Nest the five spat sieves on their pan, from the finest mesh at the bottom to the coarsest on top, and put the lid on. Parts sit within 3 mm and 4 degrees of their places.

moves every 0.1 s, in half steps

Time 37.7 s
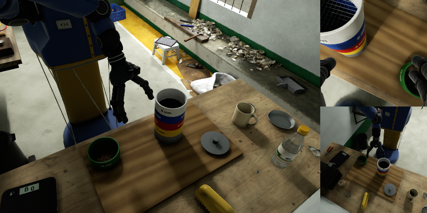C543 R480642400536588469438497422143t500416676i515582678m485582678e363510396

R421532460482524484500e457518478
R425534459482524484500e467522479
R426534457481526481500e473532472
R426538455481526481500e470562455
R427542453480524483500e467592439
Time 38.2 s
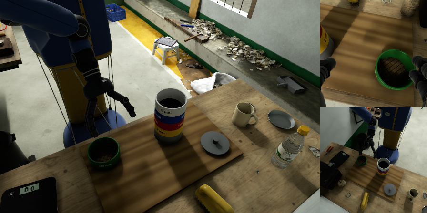C543 R459652386540574446421498439143t500416676i515582678m485582678e353519388

R435544454482522484500e477594446
R446544457483520486500
R466540470489516490500
R485534482491510495500
R495522490
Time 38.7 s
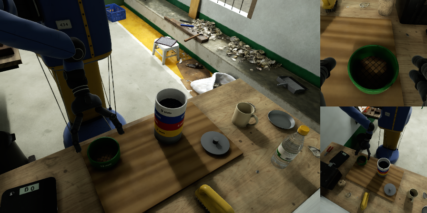C543 R448663377539564434413500450143t500417676i515582678m485582678e352535380

hold
hold
hold
R501500503500500500500
R503512499e477540480
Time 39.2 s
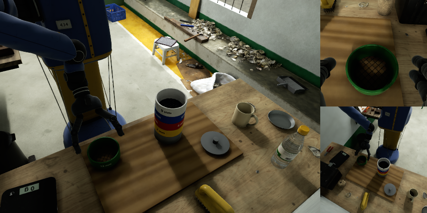C543 R448664376538564433413500450143t500417676i515582678m485582678e352536379

R504526493e467572466
R506540487
R509544484t500505500i500496500m500495500
R512536489t500513500i500488500m500488500e483554480
R508524496i500488500m500488500e475550481
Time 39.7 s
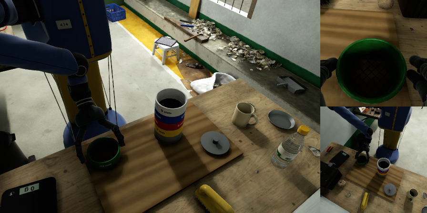C543 R450675372538564434413500450127t500425677i515574678m485574678e350551373

R502512501t500508500i500489500m500489500e476532488
Rt500494500i500495500m500495500
Ri500499500m500499500
R501496503500500500500t500500502i500497501m500496501
R501498503t500514502i500489501m500488501
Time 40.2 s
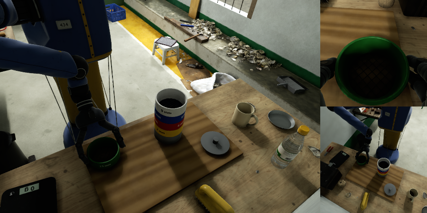C543 R450676372538564434413500450121t500424678i515567678m485567678e348555372

Rt500519502i500485501m500485501
Rm500486500
Rt500516500i500487500m500485500
R501494504
R503480505t500516501
R508464507i500488500m500487500
R517444512500498500500t500514502i500490501m500488501
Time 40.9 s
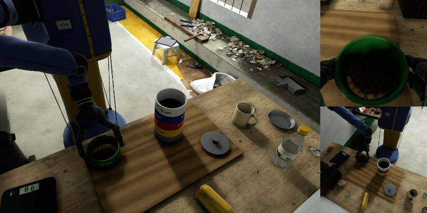C543 R450673372539564434413500450115t500427677i515564678m485565678e348552373

R526428517500496500500t500513502i500491501m500489501
R535416522500494500500t500511501i500492500m500490500e494448517
R543410524500492500500e494446519
R546410526500490500500e490452518
R548412526500488500500m500490501e488456517
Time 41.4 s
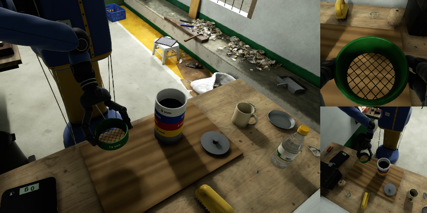C543 R460651377543564437417501444116t500427676i515564678m485565678e349537378

R550412527500488500500t500510502i500493501m500492501e489460515
R550414527500488500500t500508502i500495501m500493501e491464516
R553418530500486500500t500507501i500495500e493468517
R557420531500486500500t500509501i500493500m500492500e497472516
R562426535498486499500t500513501i500490500m500489500e506476513
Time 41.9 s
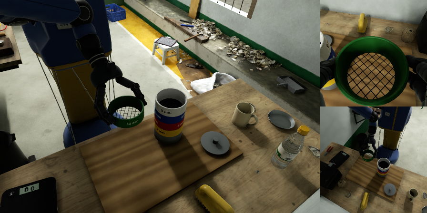C543 R475628384550565442424500435116t500427677i515565678m485566678e349525384

R568436537498484499500m500489501e515484511
R577450542500484500500t500512502i500491501e527490509
R583466544501484498500t500510502i500492501m500491501e540498507
R588482545501484498500i500493501e551506504
R586494547500484500500e558516504
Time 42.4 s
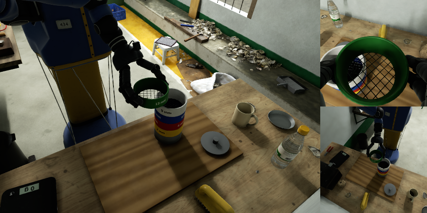C543 R497617395558564450434500424116t500427677i515565678m485566678e361521388

R579504542500488500500t500512501i500491500m500490500e556520503
R566512536501490498500t500513501i500490500m500489500e550522501
R548514528499492497500
R528512517m500489501
R513506511501498498500t500511502i500492501m500490501
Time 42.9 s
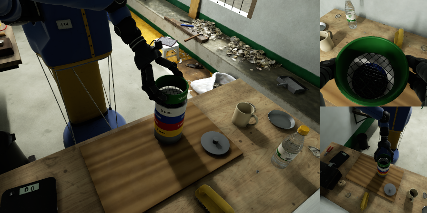C543 R513620403562564454441500420115t500427677i515565678m485565678e374524390

Rt500510502i500493501m500491501
Rt500509502m500492501
Ri500493500m500491501
R501500503t500512501i500490500m500489500
R500506500t500514501i500489500m500487500
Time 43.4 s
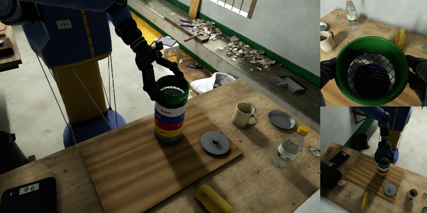C543 R514621403562564455441501419116t500427677i515565678m485566678e375525390

R496514499t500515501
R496516499t500514502i500490501m500489501
R499512502t500512502i500492501m500490501
R499508502t500510502i500493501m500491501
R499508504t500507501i500494500m500493501
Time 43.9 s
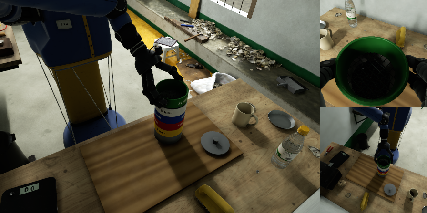C543 R513625402562564455441501419116t500427677i515565678m485566678e375527388

R499506504t500503500i500498500m500498500
Rt500499500i500501500m500501500
Rt500498500i500502500m500502500
Rt500497500i500503500m500503500
Rt500496500i500504500m500504500
Rt500491500i500513500m500513500
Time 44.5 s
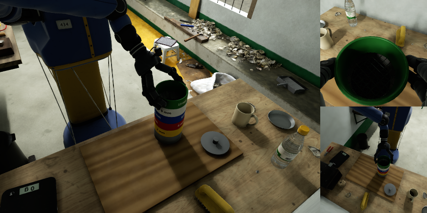C543 R513626402562564455441501419123t500423677i515568678m485569678e375528388

Ri500514500m500513500
Rt500496500
hold
hold
R504482501
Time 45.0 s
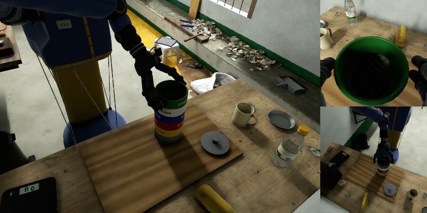C543 R513626402562564455441501419143t500416677i515582678m485582678e375528388

R506462500
R507448498
R509444497e488476511
R520454496
R533470496497500501500t500505500i500496500m500496500
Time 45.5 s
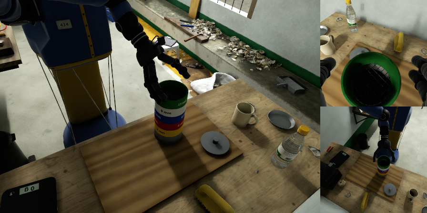C543 R516614401562564455441501419143t500416677i515582678m485582678e373522391

R557484491496500501500t500513500i500489500m500488500
R579498490495502503500i500489500m500488500
R594512490492504504500t500508500i500489500m500488500
R599524494489504503500t500504500i500489500m500488500
R599536498489502503500t500504500i500489500m500488500
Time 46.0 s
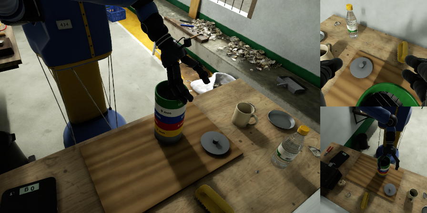C543 R537616397559564450440494421114t500430677i515567678m485566678e393525398

R594544501489502503500t500505500i500489500m500488500e604534542
R585558502487504502500t500508500i500489500m500488500
R578570504487504502500t500509500i500489500m500488500
R561584505487504502500t500509500i500488500m500488500
R542596505487504502500t500509500i500488500m500488500
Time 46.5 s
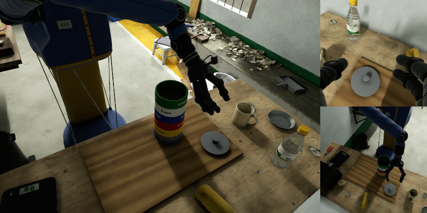C543 R560633396555560442437484424086t500440677i515550678m485547678e420536409

R522602505489504503500t500509500i500488500m500488500
R506602502489504503500t500509500i500488500m500488500
R494596498491502501500t500511500i500488500m500489500
R489584494493502502500t500512500i500495500m500495500
R491560489t500512500i500494500m500496500
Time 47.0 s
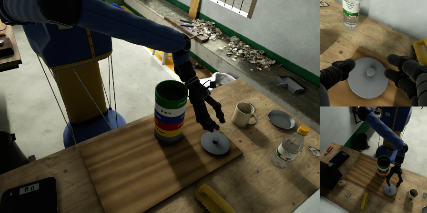C543 R562660395551557435436475427054t500456677i515533678m485531678e432552412

R497538491497500501500t500513500
R499520497t500502499i500496499m500497499
R499504502t500506498i500493498m500494499
Rt500503500i500498500m500499500
Rt500509498i500496499m500496499
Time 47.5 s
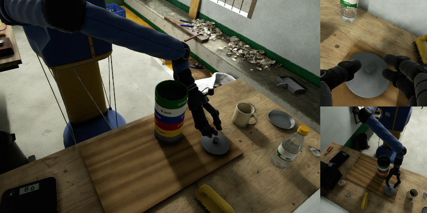C543 R561666394551556435436474428038t500467676i515527677m485527677e433556412

Rt500501501i500503501m500503501
Rt500500501
Ri500503501
hold
R497498501
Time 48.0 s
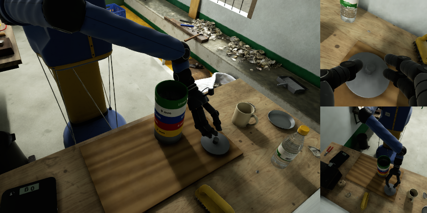C543 R561666394551556435436474428038t500469677i515529678m485529678e433556412

hold
hold
hold
R504506499
R509516492499500497500
R510526489
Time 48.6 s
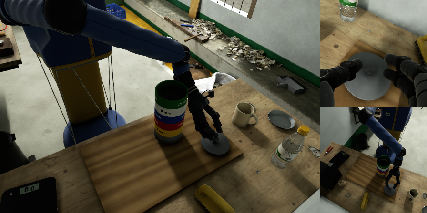C543 R562668392551556435436474428038t500469677i515529678m485529678e434558412

R511530487
R509524490500500500500
R506512494t500505500i500496500m500495500e501532490
R503506499t500513500i500488500m500488500
R500504500t500513500i500488500m500487500
